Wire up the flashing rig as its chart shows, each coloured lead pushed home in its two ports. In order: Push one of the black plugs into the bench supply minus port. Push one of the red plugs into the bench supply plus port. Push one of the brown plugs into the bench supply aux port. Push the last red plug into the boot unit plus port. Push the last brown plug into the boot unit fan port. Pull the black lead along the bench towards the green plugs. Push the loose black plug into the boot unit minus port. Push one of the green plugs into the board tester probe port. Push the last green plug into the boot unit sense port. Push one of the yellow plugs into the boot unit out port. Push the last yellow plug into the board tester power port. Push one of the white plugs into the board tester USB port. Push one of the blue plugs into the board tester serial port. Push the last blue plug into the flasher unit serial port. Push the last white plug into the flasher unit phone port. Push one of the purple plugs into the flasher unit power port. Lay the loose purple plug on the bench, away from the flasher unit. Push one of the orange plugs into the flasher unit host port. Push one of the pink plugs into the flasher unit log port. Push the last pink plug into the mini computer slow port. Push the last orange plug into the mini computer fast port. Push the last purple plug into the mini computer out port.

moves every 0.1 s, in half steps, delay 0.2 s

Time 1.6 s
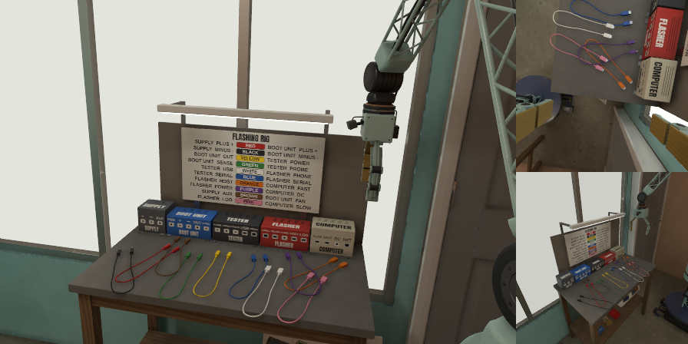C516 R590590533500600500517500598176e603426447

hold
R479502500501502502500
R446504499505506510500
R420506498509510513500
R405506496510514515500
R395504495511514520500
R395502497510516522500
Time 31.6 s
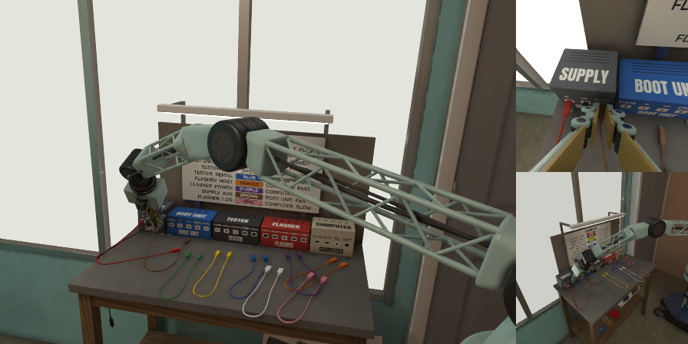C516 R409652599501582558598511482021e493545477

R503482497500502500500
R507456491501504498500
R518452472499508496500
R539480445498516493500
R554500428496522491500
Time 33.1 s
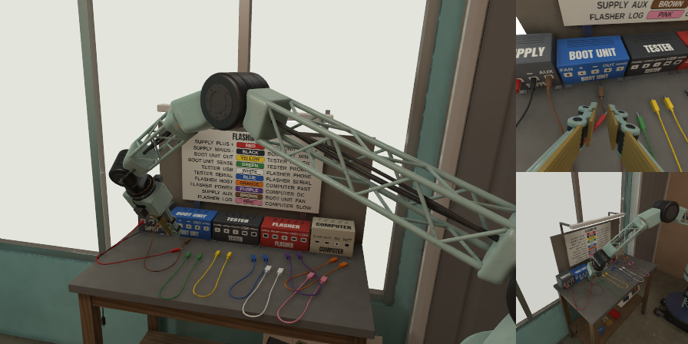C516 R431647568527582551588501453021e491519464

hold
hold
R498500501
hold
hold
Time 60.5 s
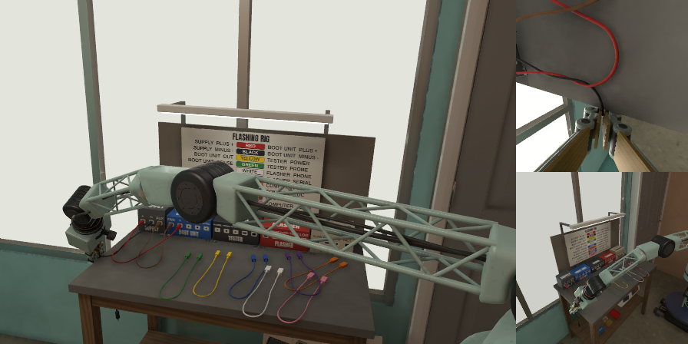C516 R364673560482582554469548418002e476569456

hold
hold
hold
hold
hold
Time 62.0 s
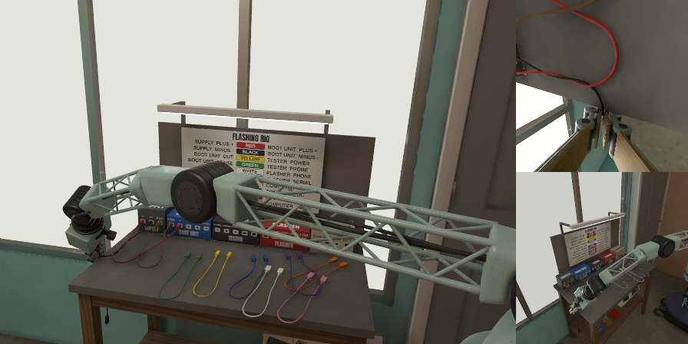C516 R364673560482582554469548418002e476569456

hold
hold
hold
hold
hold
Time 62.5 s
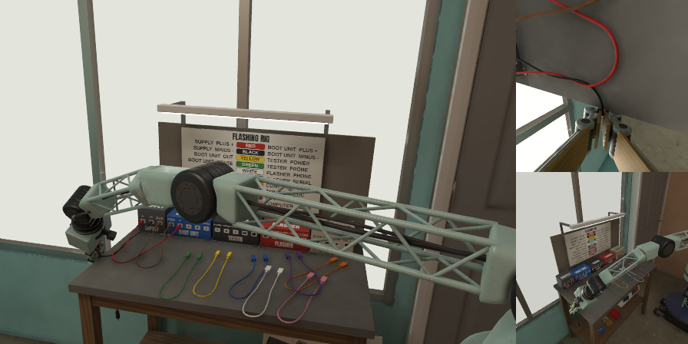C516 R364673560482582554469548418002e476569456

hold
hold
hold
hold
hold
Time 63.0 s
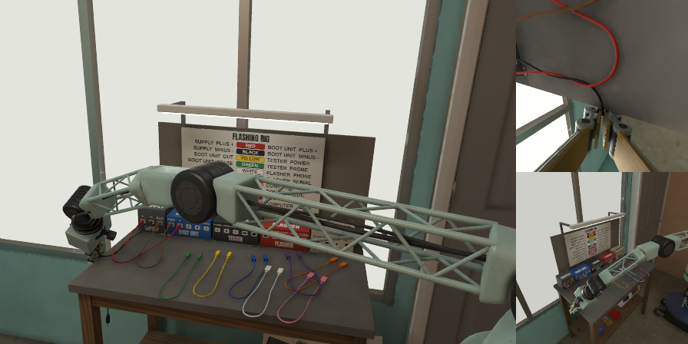C516 R364673560482582554469548418002e476569456

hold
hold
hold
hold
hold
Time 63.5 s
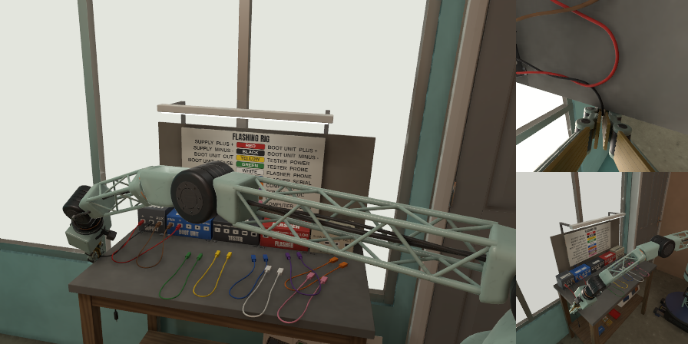C516 R364673560482582554469548418002e476569456

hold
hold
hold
R500478500
R502454501
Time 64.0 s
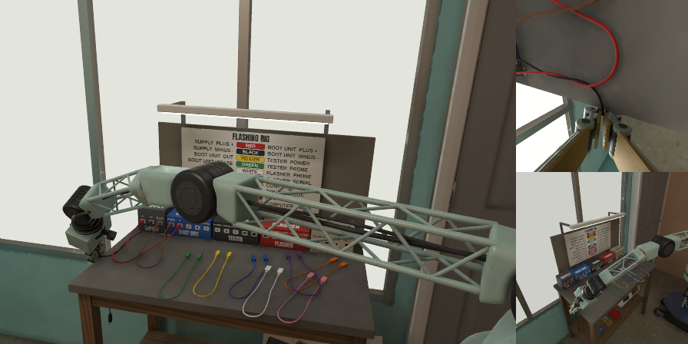C516 R364673560482582554469548418002e476569456

R504428501499494496500
R505420504498490491500
R510418507499484487500
R513422512502478484500
R516434517504474480500
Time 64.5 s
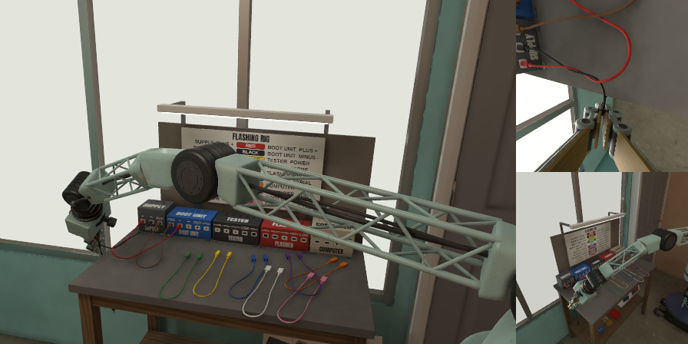C516 R365655561482582554478550416002e477552457

R516448517504472478500
R518456518506472481500
R520454516507472481500
R525458513506470481500
R530468511504472480500
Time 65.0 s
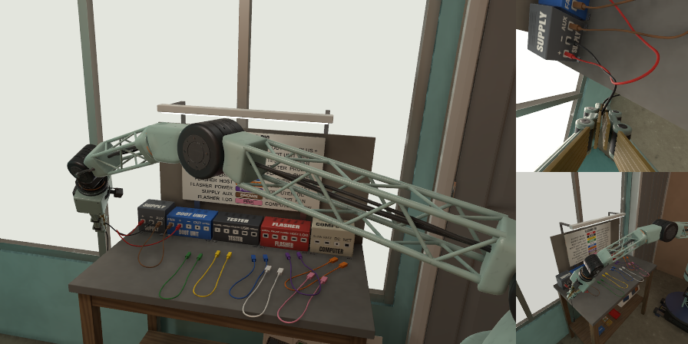C516 R369641565482583554507555417002e481539459

R537472509504472480500
R540474505506472479500
R541476503506472481500
R541480503506472479500
R545484502504472478500
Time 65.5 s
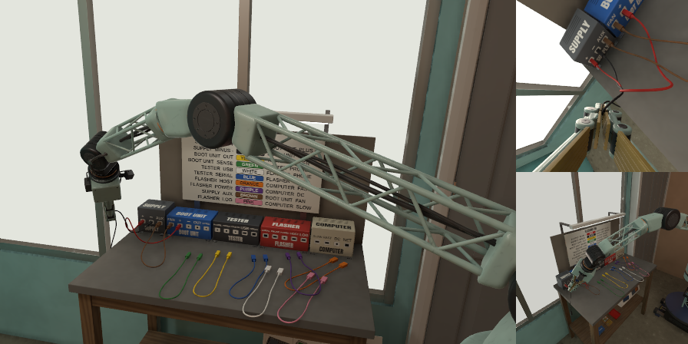C516 R379633568482582554540556428002e487522460

R548488501504472480500
R552492498504472480500
R553496496504472478500
R554498495504474478500
R554500495504474478500
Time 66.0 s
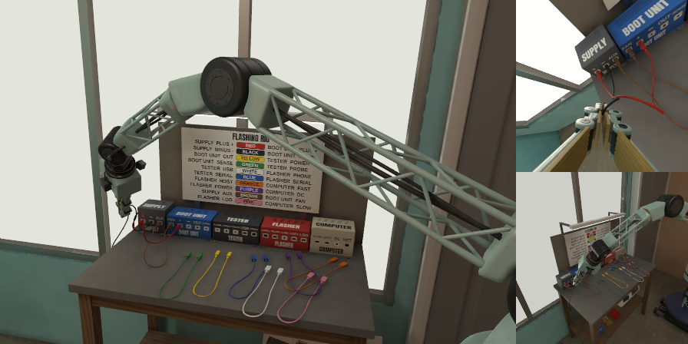C516 R391629568481582554568551447002e494507460

R555504491504472478500
R555510489504472478500
R554516484504474480500
R554520480504474480500
R554522478504472478500
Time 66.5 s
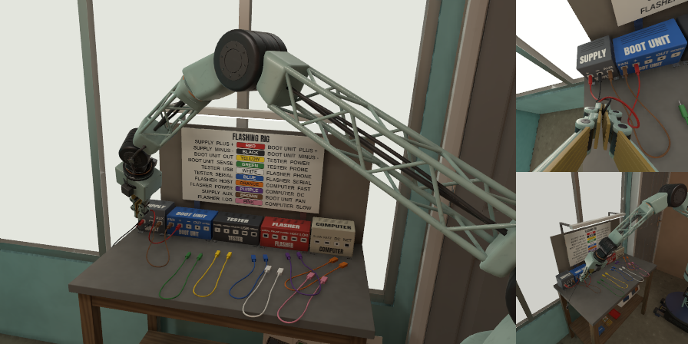C516 R408631565482582554589537474002e500495460

R554524478504472478500
R553528476506472479500
R549534473506472479500
R546540470504474478500
R547542466504474478500
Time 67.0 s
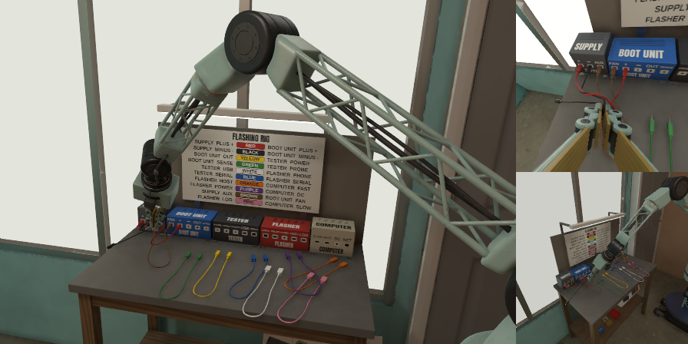C516 R421638559481582555598522501002e505488459

R543544465504474480500
R539542465505476483500
R533534472504482485500
R524522480503488488500
R513512489500494494500
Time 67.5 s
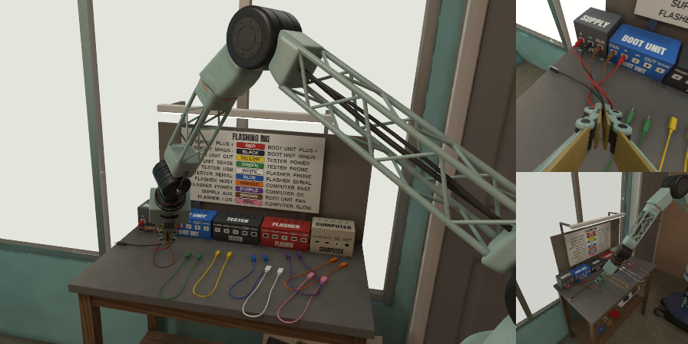C516 R432650550482581555596503528002e505487459

R505504495
hold
hold
hold
R492516500
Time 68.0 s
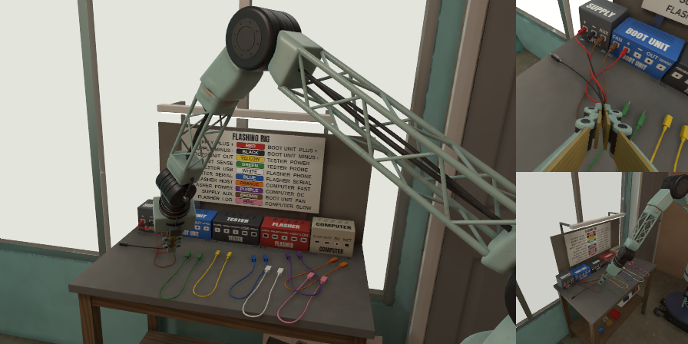C516 R434651548483582554595500530002e505487459

R484534499
R481540501
R485530500
R489516501
hold
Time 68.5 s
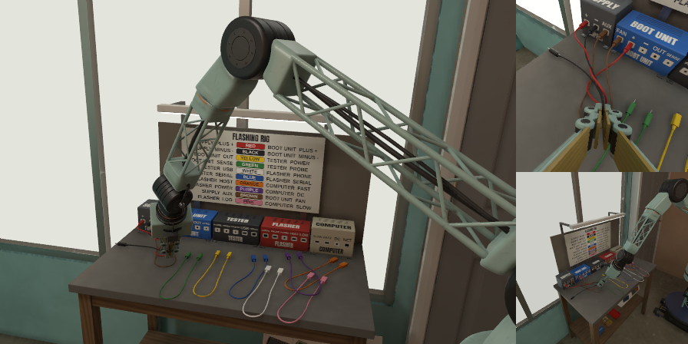C516 R431658548483582554595500530002e501494460

hold
hold
R500502500500500500526
hold
hold
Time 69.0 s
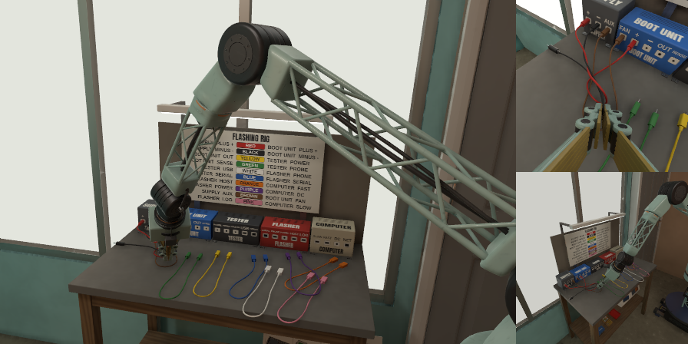C516 R431659549483582555595500530002e501495460

hold
hold
hold
R500498500
R501486498
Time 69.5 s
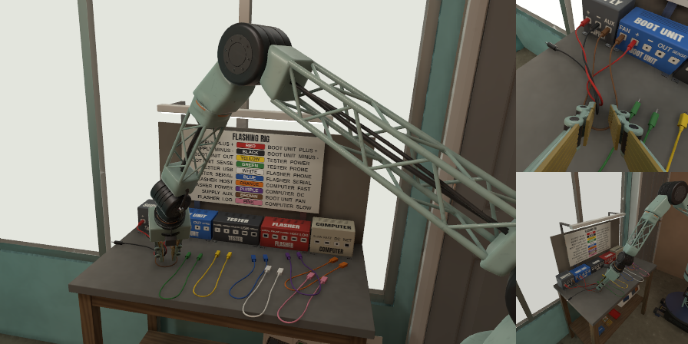C516 R431660548483582555595500530028e501495460

R499472496
R498458493
R498452493
R500456494
R502466494
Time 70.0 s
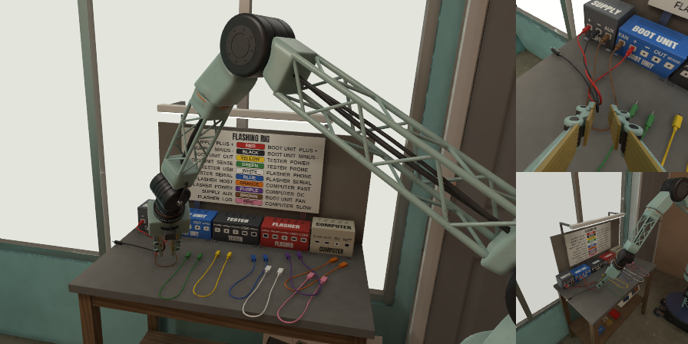C516 R430651547482582555595501530028e503489457

R501482498
hold
hold
hold
hold
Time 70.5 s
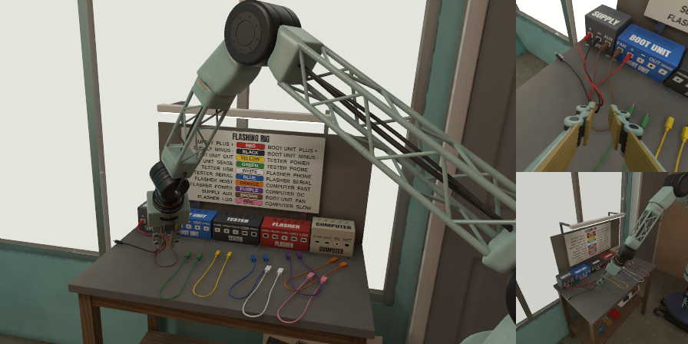C516 R430647547483582555595500530028e504485456

hold
R495472503500498500500
R483446510502496501500
R459450526502492501500
R431478545502486501500
R419500556504482501500
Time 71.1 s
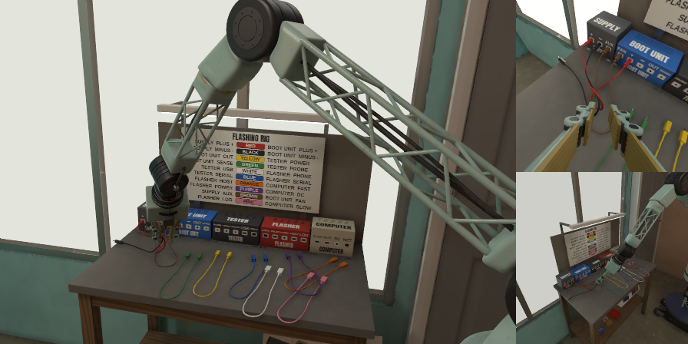C516 R428639548481581555595500532028e506482455

R415500557505480504500
R415504557507480506500
R415506559507480506500
R414510561507480506500
R416516561507482506500
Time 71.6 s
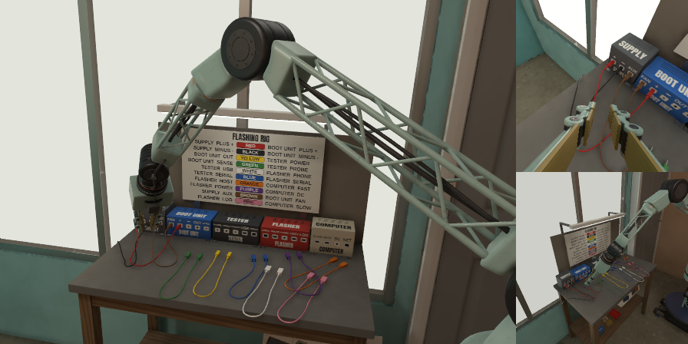C516 R406639562472580553588499547028e500498462

R421524558508482509500
R428528554508482509500
R441526547506486508500
R454520537507488506500
R476510520507492506500
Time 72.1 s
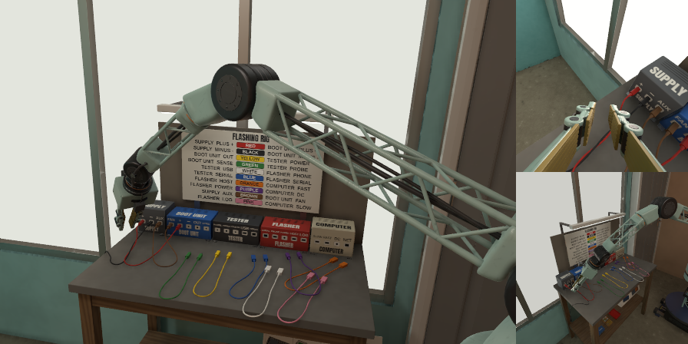C516 R385645576463579549580500560028e495521470

hold
hold
hold
R499502502
hold
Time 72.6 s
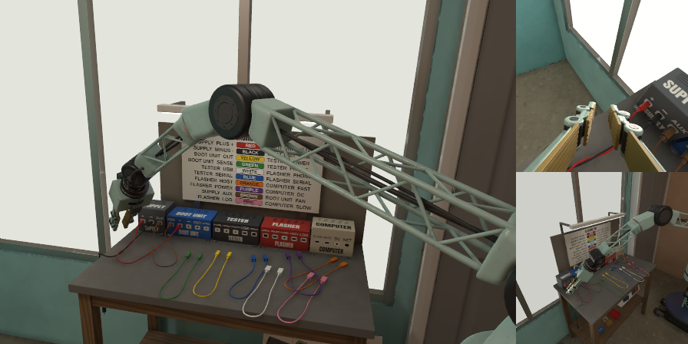C516 R380647579459577550577500564028e495525472

hold
hold
hold
hold
hold
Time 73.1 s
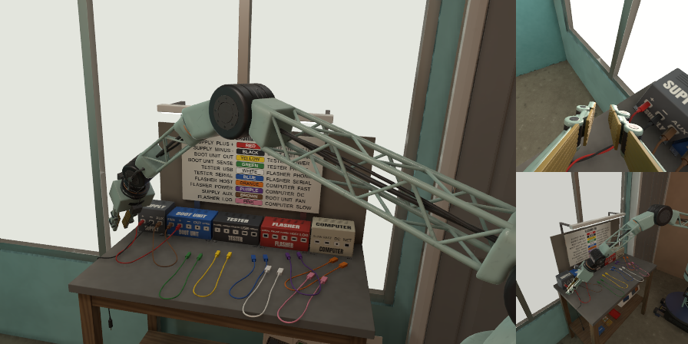C516 R380647580459576550577500564028e495525472

hold
hold
hold
hold
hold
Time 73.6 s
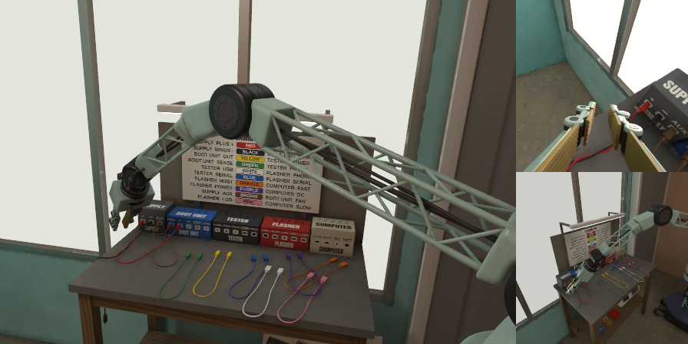C516 R380647580459576550577500564028e495525472

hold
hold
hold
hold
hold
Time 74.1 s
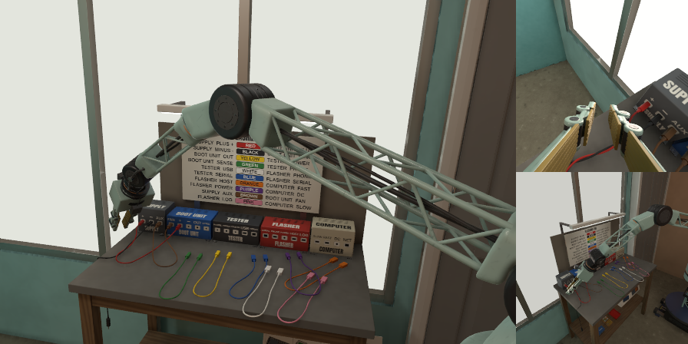C516 R380647580459576550577500564028e495525472

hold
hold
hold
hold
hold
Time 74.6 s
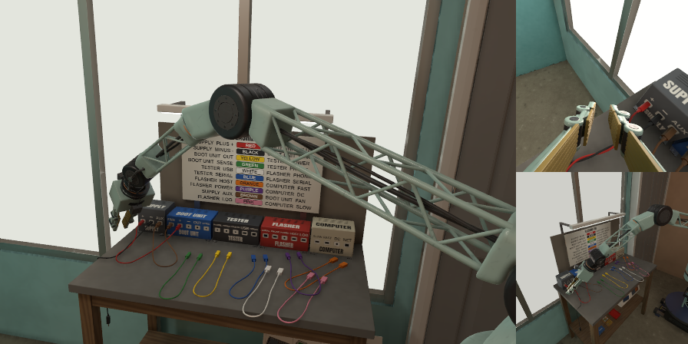C516 R380647580459576550577500564028e495525472

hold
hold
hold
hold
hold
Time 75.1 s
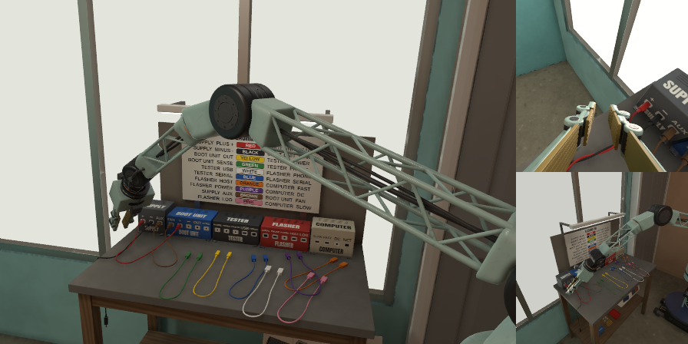C516 R380647580459576550577500564028e495525472

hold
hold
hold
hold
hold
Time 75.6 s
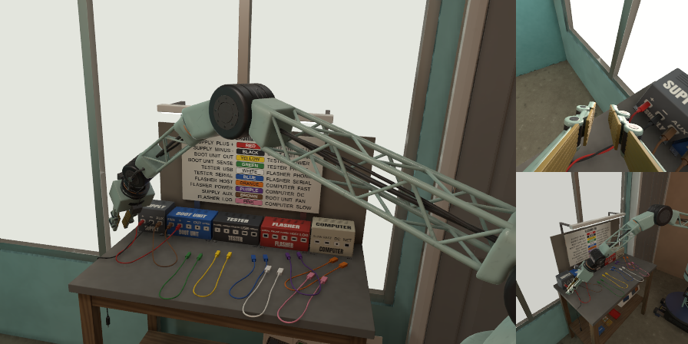C516 R380647580459576550577500564028e495525472

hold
R509496507498510501493
R518492516495520503500
R523486521495526505500
R527486522495532505500
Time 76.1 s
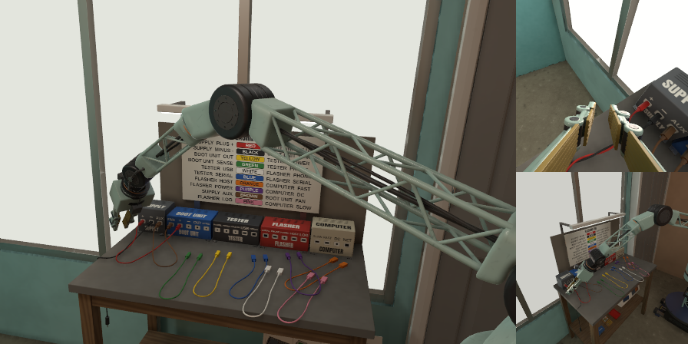C516 R381646581461577551580502560028e495525472

R527486522495534505500
R526488524494532507500
R528494525494532507500
R528498525495532505500
R527500522496534505500
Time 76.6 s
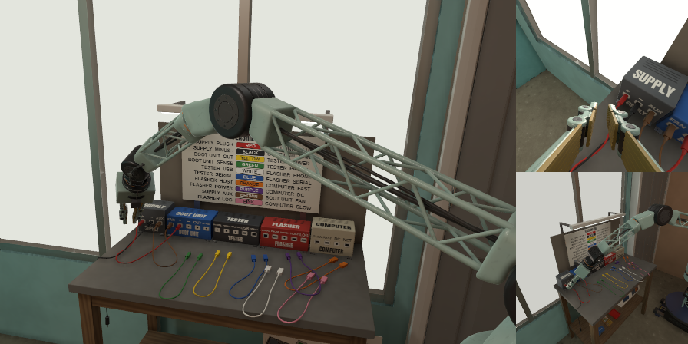C516 R389643587471578555593510534021e495525473

R529502523496534505500
R529504523496532507500
R528504525498532508500
R528502525500532506500
R524504524500532506500
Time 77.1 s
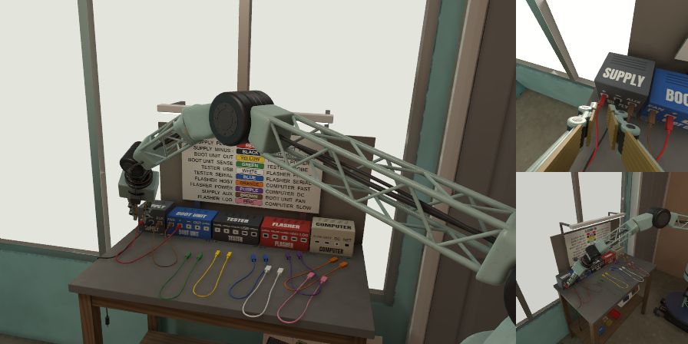C516 R397643593483580558598518503021e495531474

R516524525499524504500
R505542524499514502500
R498544516
R494532507
R493516502
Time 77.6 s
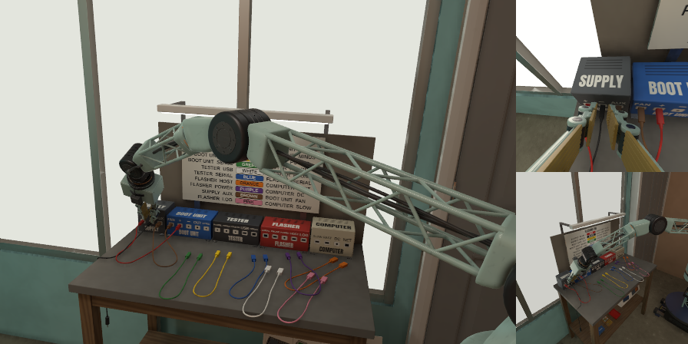C516 R402650600492581559596522482021e493545477

hold
hold
R498500499502500501479
hold
hold
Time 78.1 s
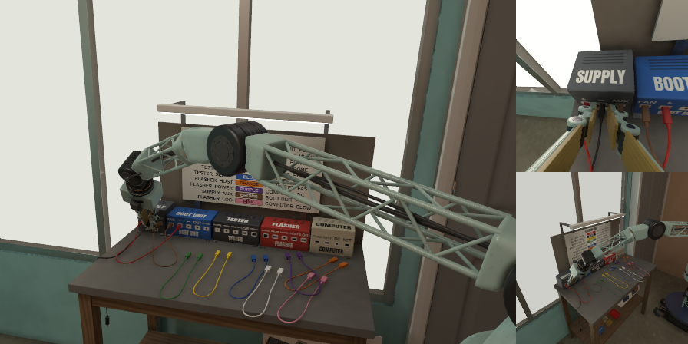C516 R401652600492580560596523482021e493548477

R502500501
hold
hold
hold
R501500496
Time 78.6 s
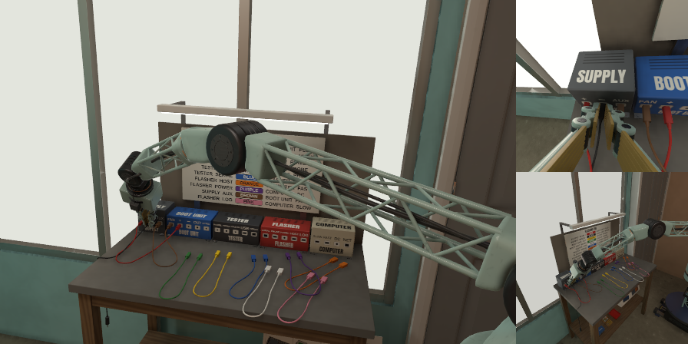C516 R400652600492579560596523483011e493547477

R500500492
R498500487
R497500482
R498500479
R498500479
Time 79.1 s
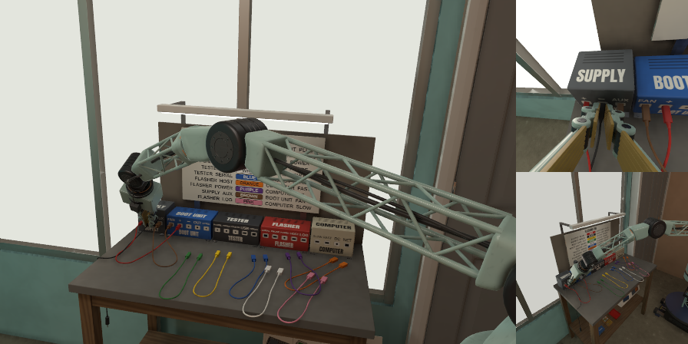C516 R400652598492579561596523483011e492545476

R498488477
R498472472501500498500
R499448473504500495500
R502432478505502491500
R506426481508504488500
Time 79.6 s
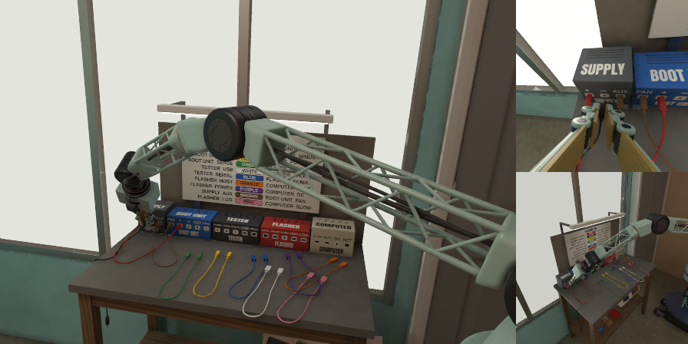C516 R400644591493577563596522484011e491535471

R507426481510504488500
R507426483512504489500
R507426481512502487500
R507424481512504487500
R509424484514504487500
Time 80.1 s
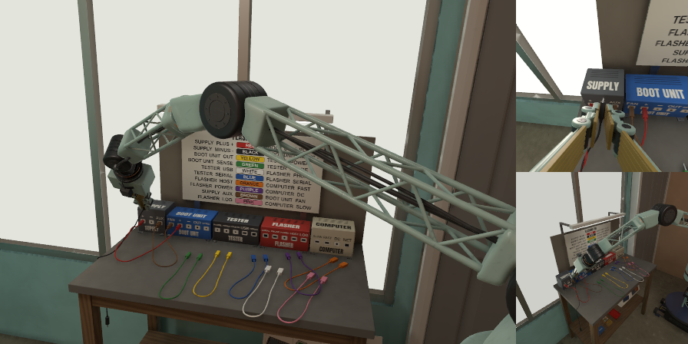C516 R401626587500572569598515485011e490521464

R509424484513504489500
R509424484513504489500
R508422486514504487500
R506424485516506488500
R506424485516506488500
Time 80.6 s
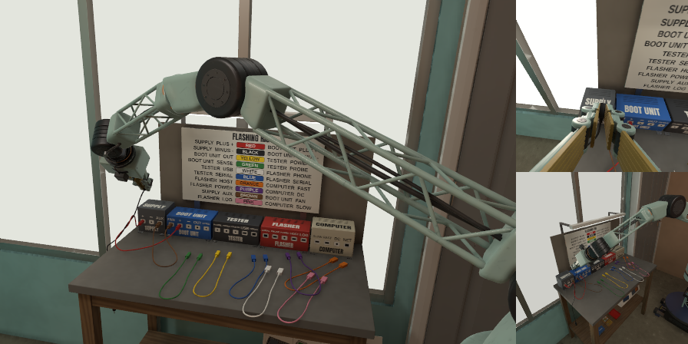C516 R404605583507563577599508485011e490509456

R508426486516506488500
R507434490515504490500
R505444489513504491500
R502466492508502494500
R501488498
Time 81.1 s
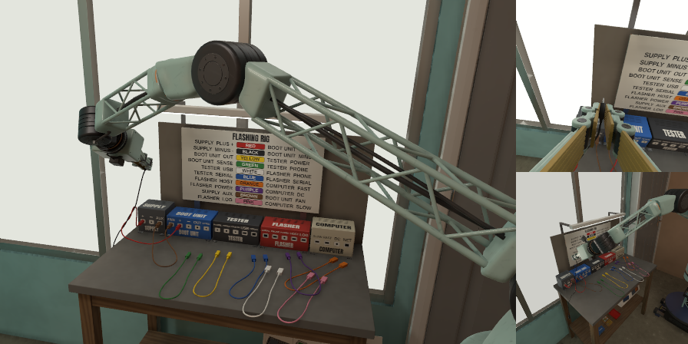C516 R406587579514552584598502483011e489503450

hold
hold
hold
hold
hold
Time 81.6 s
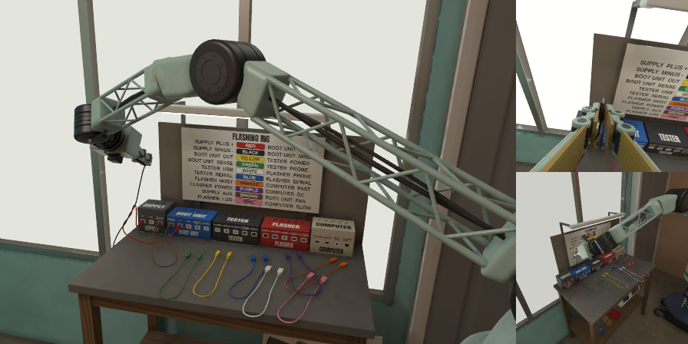C516 R406585579515550585598501482011e488503449

R504498499
R522492496498500499500
R542484491496500501500
R557476489493498502500
R564474487489498501500
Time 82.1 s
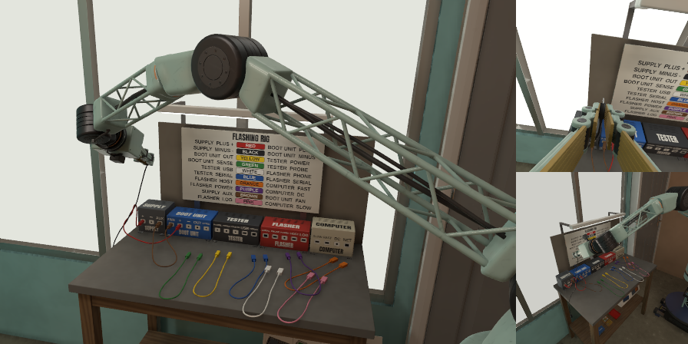C516 R410584578515550585598501483011e491497448

R566474486490500499500
R565472485490500499500
R566474488490502499500
R566474488490502499500
R564476487490500499500
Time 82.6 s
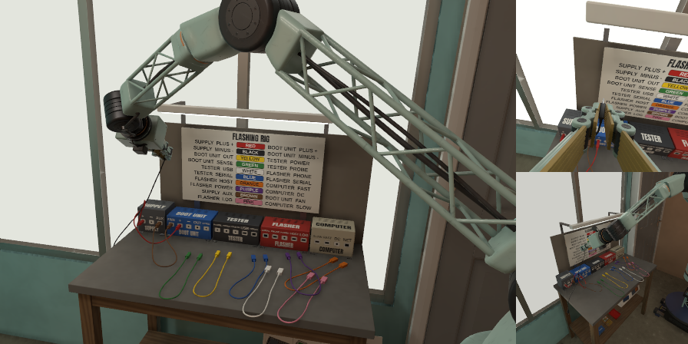C516 R428577574511554583599501486011e505475446

R564474487490500499500
R555478491492500500500
R542482491492502500500
R523490494
hold
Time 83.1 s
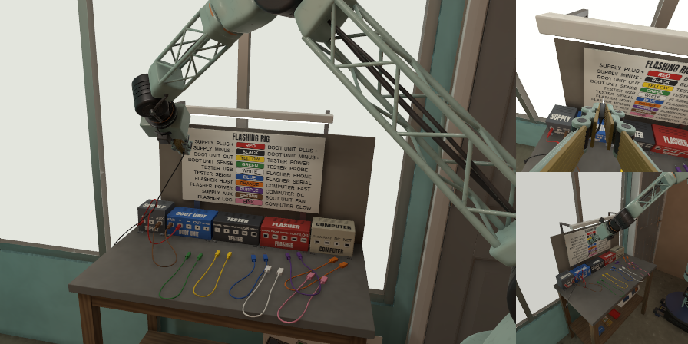C516 R443571571509559580599501488011e518461443

R499500502
hold
hold
hold
hold
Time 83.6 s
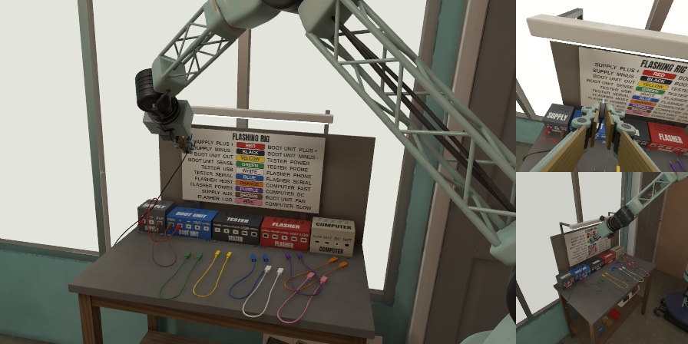C516 R444570571511560579599501486011e518460443

hold
hold
R508482488
R513462475498500499500
R518448468
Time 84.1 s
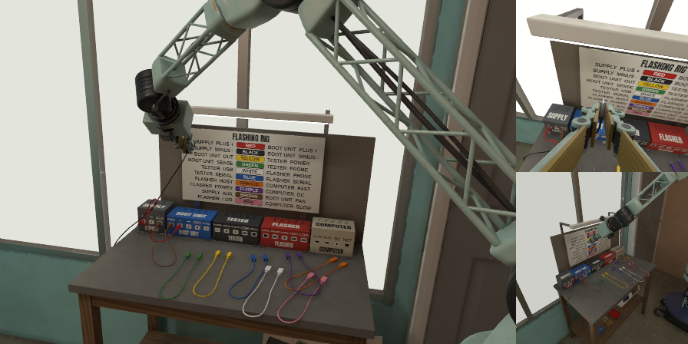C516 R445569570511560579599500486011e519459443

R520450468494500500500
R520452468
R521448464494502498500
R518450466
R518450468496502499500
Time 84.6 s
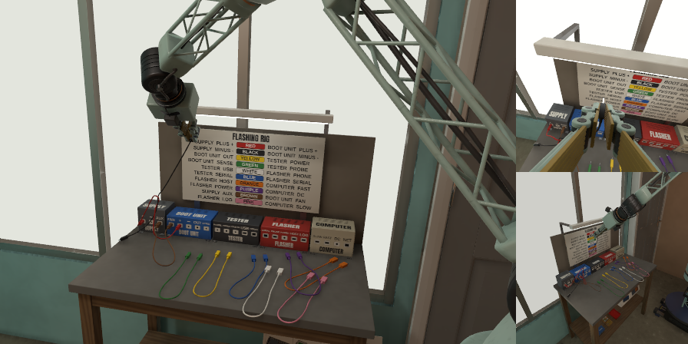C516 R450554560509562578599501488011e527448435

R516456471
R515464477496500499500
R510482488
hold
hold
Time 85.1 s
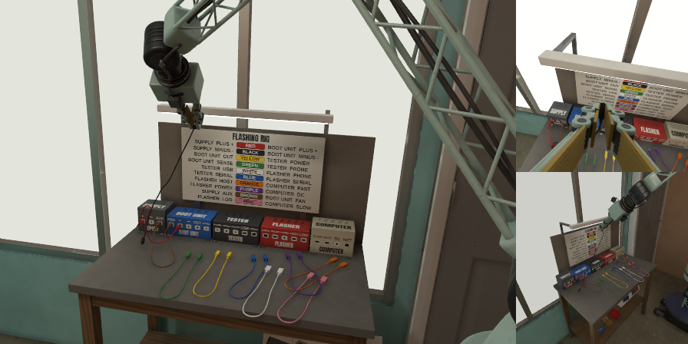C516 R454545553509564576599500488011e534441428

hold
hold
hold
hold
R504474495498500499500
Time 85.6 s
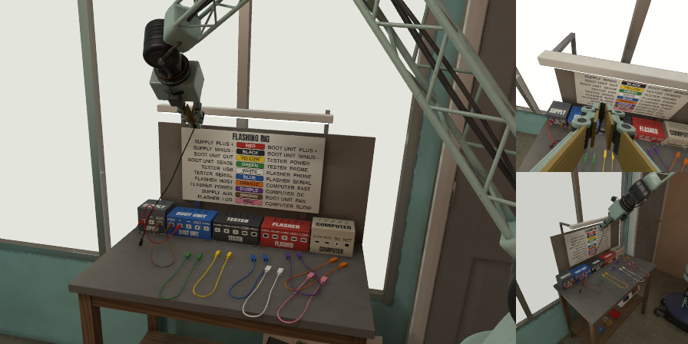C516 R454545554510564576599500487011e534441429

R507450490496500501500
R511434484
R508434488494500500500
R508436488494502500500
R510436488494502500500
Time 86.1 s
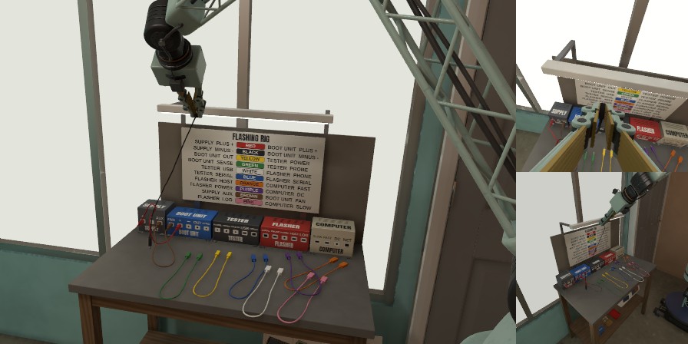C516 R455532551509567574599500488011e539436425

R510434488
R508434486496500499500
R508434488496500501500
R510434488496502501500
R510436488496502501500
